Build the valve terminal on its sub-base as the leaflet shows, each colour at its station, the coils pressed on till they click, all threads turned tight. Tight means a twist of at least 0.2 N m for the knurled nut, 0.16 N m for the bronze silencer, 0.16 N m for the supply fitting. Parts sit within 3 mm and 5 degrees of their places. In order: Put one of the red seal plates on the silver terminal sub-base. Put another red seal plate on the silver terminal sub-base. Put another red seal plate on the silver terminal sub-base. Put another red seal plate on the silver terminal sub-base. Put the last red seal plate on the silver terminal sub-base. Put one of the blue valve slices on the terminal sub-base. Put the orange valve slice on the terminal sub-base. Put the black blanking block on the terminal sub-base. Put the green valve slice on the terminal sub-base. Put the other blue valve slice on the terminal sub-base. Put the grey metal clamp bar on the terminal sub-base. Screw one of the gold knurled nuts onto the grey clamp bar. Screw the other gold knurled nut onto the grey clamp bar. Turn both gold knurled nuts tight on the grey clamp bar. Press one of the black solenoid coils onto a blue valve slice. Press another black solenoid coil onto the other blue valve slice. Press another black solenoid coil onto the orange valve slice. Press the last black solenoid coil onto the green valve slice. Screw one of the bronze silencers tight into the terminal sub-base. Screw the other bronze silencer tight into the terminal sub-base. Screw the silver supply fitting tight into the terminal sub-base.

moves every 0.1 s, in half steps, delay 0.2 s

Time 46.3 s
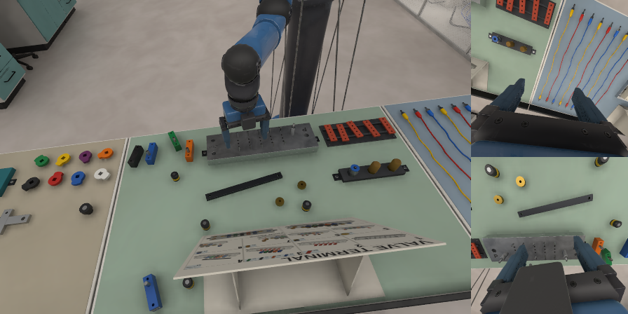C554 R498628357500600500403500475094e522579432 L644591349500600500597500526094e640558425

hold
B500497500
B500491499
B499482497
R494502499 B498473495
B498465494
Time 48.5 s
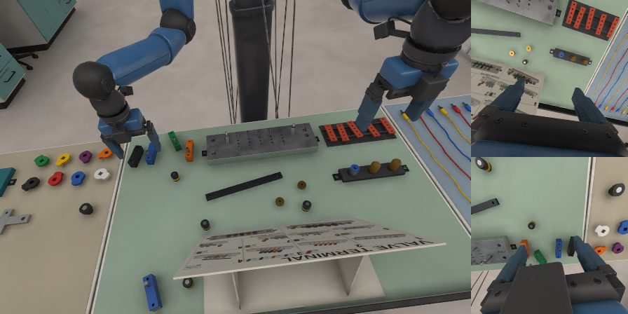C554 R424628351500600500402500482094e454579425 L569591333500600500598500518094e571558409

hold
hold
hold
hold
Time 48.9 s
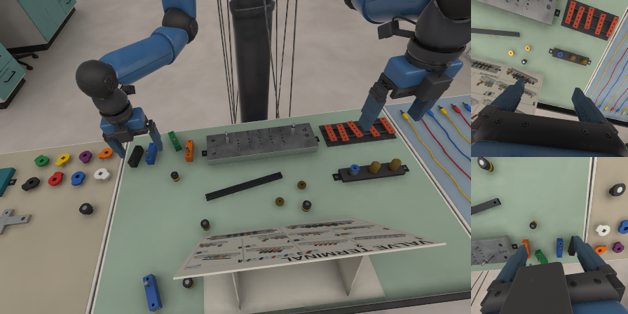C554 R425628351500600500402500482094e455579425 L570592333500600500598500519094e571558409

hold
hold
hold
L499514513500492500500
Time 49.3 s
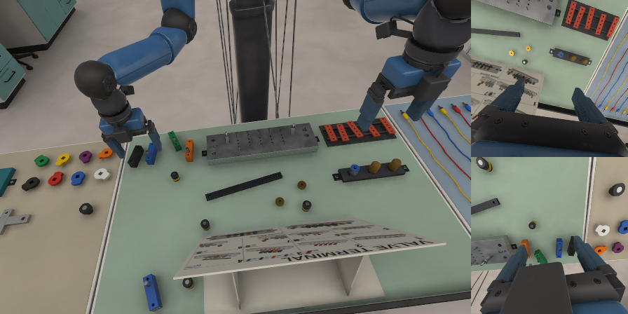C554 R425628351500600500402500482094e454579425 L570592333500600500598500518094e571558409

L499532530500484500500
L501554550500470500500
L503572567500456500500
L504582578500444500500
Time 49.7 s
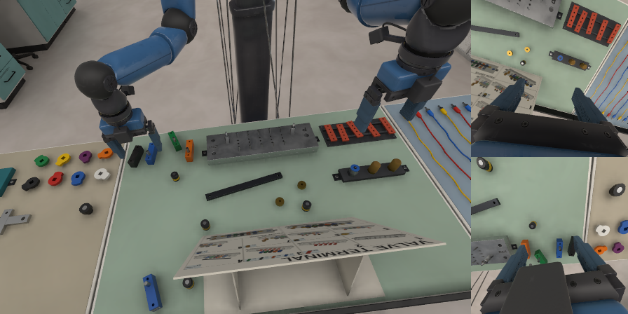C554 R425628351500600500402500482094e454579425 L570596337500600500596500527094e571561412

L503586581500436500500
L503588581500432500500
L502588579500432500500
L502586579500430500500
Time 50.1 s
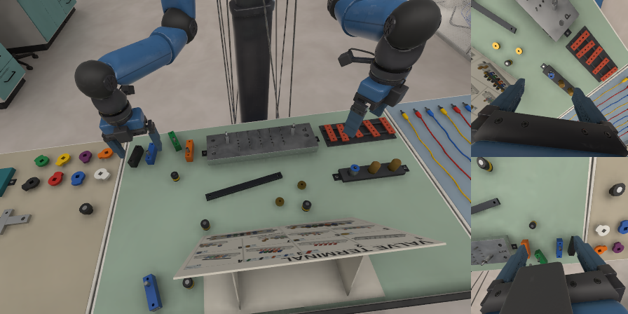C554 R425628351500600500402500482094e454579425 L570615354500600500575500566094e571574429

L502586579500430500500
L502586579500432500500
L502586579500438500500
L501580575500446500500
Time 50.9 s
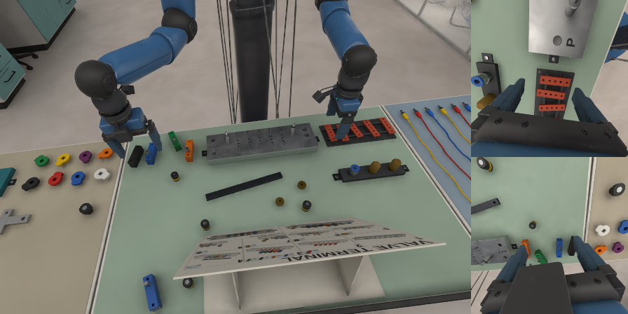C554 R425628351500600500402500482094e454579425 L572651387500600500494500600094e572584465

L500516503
L500508500
hold
hold
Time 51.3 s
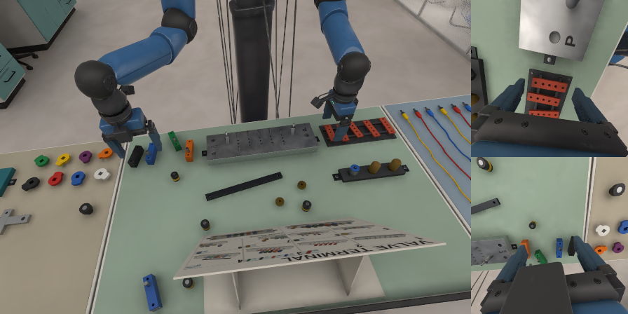C554 R425628351500600500402500482094e454579425 L571657389500600500488500599094e572585468

hold
hold
L499506498
L499512498500502500500
L500518500
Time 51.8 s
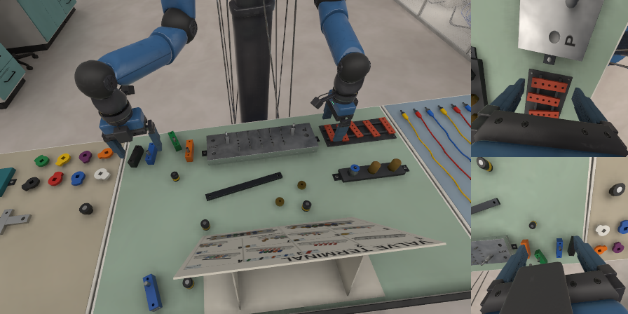C554 R425628351500600500402500482094e454579425 L572657389500600500488500599094e572585468

L500520500
L500518500
L500512500
hold
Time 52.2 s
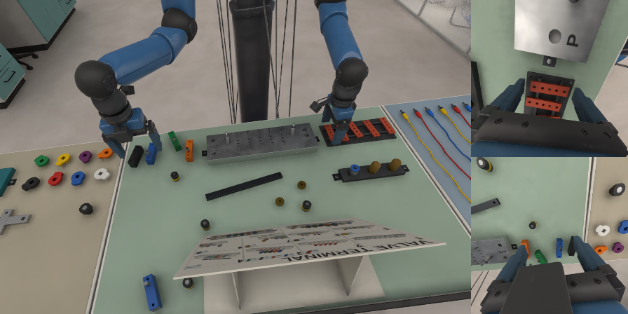C554 R425628351500600500402500482094e454579425 L571661389500600500489500599094e572585467

hold
L500500500500500500470
hold
hold
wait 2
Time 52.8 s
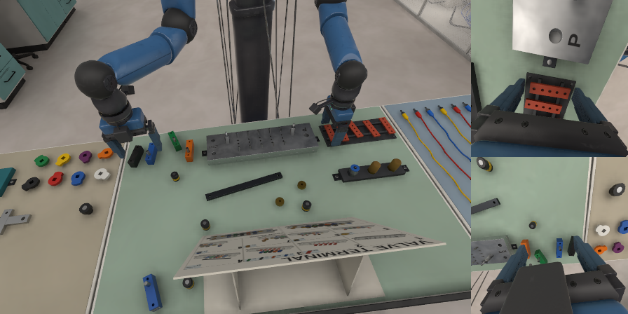C554 R425628351500600500402500482094e454579425 L571662389500600500489500599094e572584466

hold
hold
hold
L493480500
L482462498
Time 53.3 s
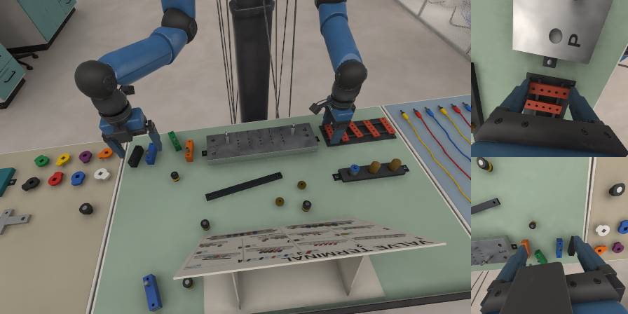C554 R425628351500600500402500482094e454579425 L571662389500600500489500599075e572584466

L455448492
L425440487
L405440483
L397448482
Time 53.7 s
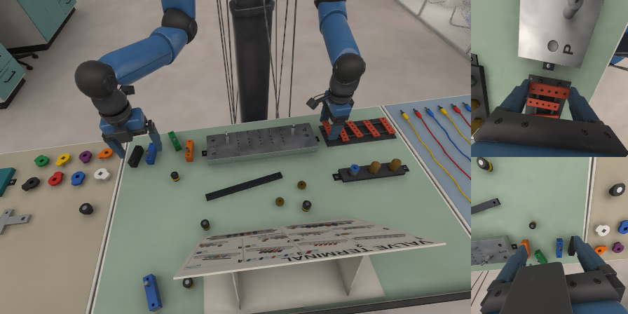C554 R425628351500600500402500482094e454579425 L566655388500600500489500599075e571585467

L394458481
L397468482
L414492485
L433516488
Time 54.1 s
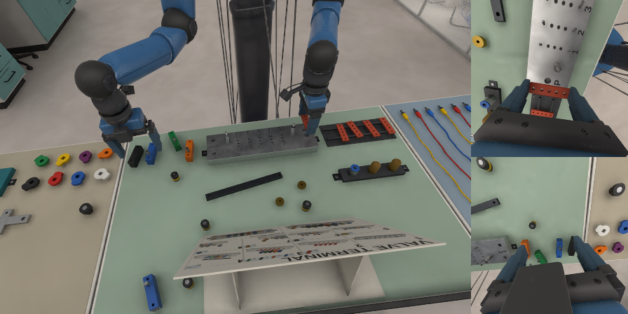C554 R425628351500600500402500482094e454579425 L545644385501600500489500599075e568584461

L461532493
L483536497498502501500
L494530499
L500518500
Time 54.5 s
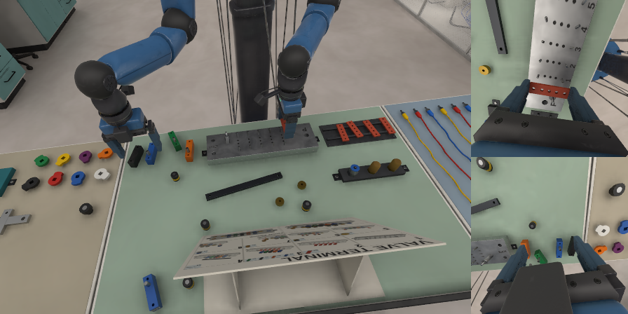C554 R425628351500600500402500482094e454579425 L530646382501600500489500599075e563582454

L501508502
hold
L500500500
hold
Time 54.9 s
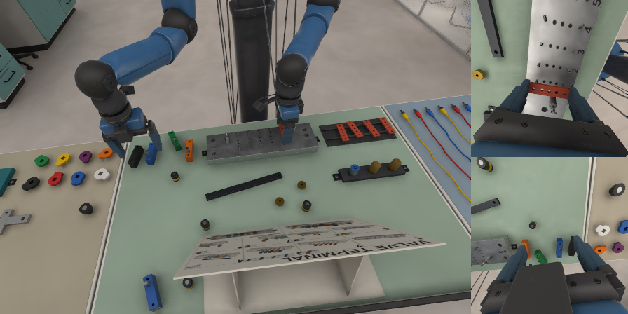C554 R425628351500600500402500482094e454579425 L529651382500600500490500600075e563582454

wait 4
L501498502
hold
hold
L500500500
hold
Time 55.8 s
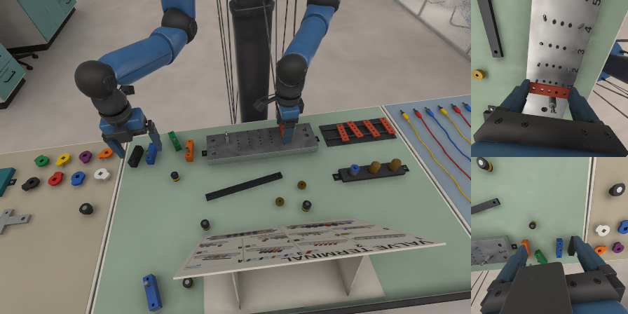C554 R425628351500600500402500482094e454579425 L529650382500600500490500600075e563582454

L498504501
L495508503500498500500
L497508502
L498508501
L500510500
L500512500
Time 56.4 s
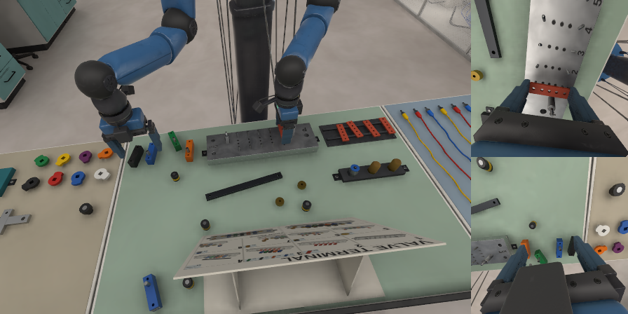C554 R425628351500600500402500482094e454579425 L529652382500600500489500599075e563582454

L500510500
L500510500
L500510500
L500510500
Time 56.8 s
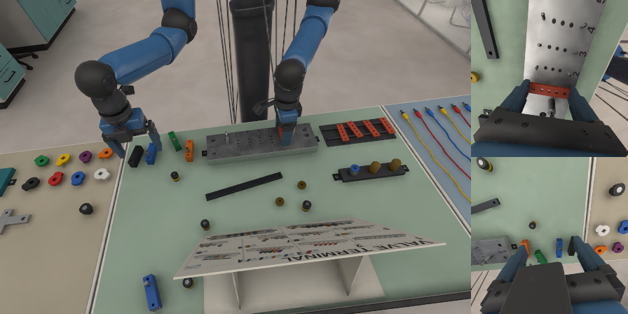C554 R425628351500600500402500482094e454579425 L529654382500600500489500599075e563582454

L500510500
L500510500
L500506500
hold
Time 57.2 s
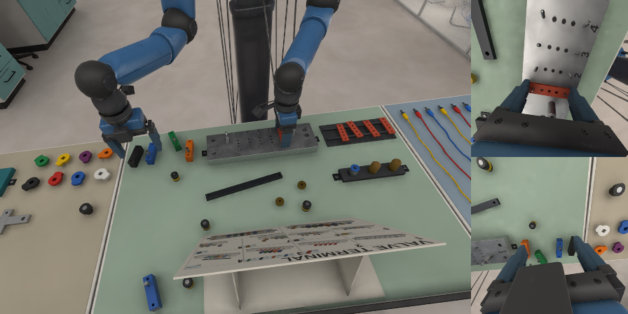C554 R425628351500600500402500482094e454579425 L529657382500600500489500599075e562582453

hold
L501500502500500500513
hold
hold
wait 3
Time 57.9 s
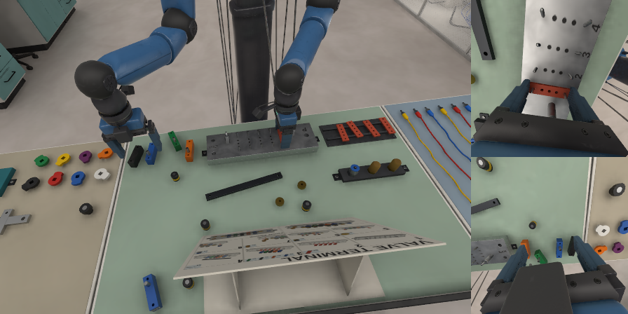C554 R425628351500600500402500482094e454579425 L529658382500600500489500599075e562582453

hold
hold
L504484499
L518468502500500500504
L551468506501502502500
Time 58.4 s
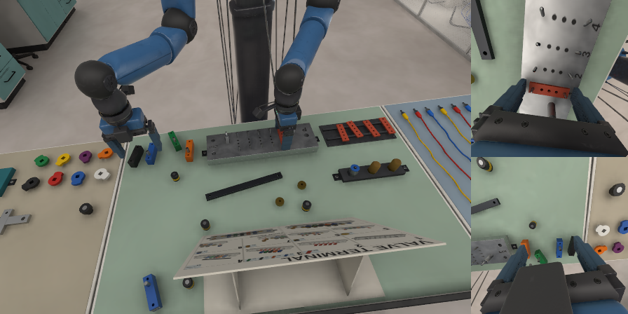C554 R425628351500600500402500482094e454579425 L529658383500600500489500599088e562582453

L584480512
L605492514500502500500
L614500516499504498500
L618506515500504500500
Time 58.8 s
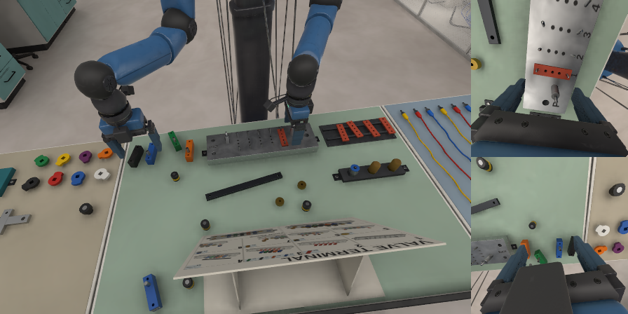C554 R425628351500600500402500482094e454579425 L539652383499600500490500600092e566583458

L618508515502504499500
L610506514500504497500
L596508511
L570512509
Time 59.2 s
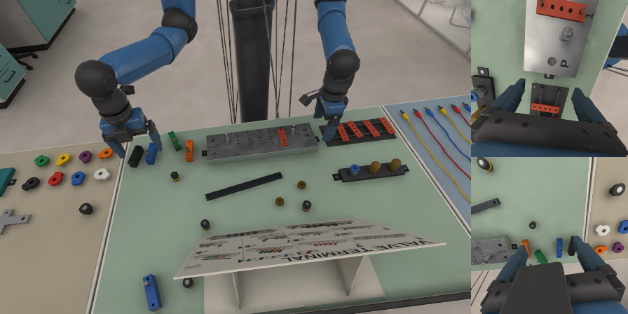C554 R425628351500600500402500482094e454579425 L565652387499600500493500600092e571584466

L546516507
L522516504
L507514500
L500508500500502500500
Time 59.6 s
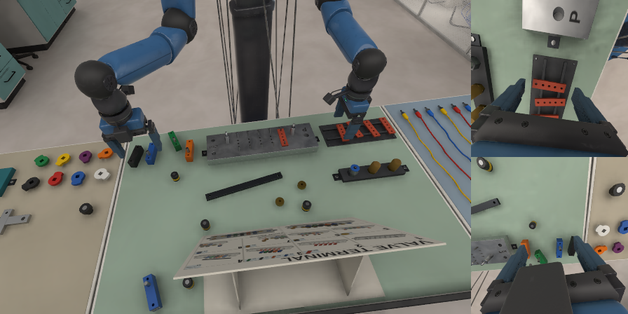C554 R425628351500600500402500482094e454579425 L581655389500600500494500600092e572585467

hold
L500500500
hold
hold
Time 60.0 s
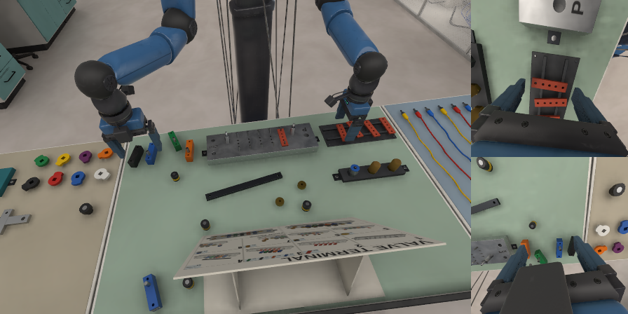C554 R425628351500600500402500482094e454579425 L582657389500600500495500600092e572584467

L499506498
L499512498
L500518500
L500520500
L500518500
